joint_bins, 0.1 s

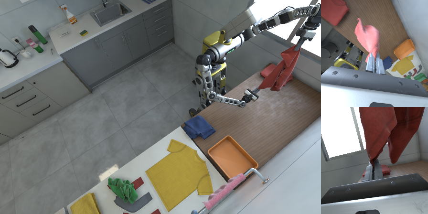R joints 34 12 -66 64 -14 55 -127, 414 121 160, 0 95 31, 100 1 -1, 3. L joints 136 20 -96 55 124 -112 -102, 460 130 597, 10 -14 -98, 56 -81 18, 3. Torso joints 461. Base. Camera 706 -923 1345, -49 18 -86, 55 82 -14

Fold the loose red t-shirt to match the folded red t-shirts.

129 133 127 136 127 123 131 12 129 129 128 130 128 128 132 6 128 128 128 128
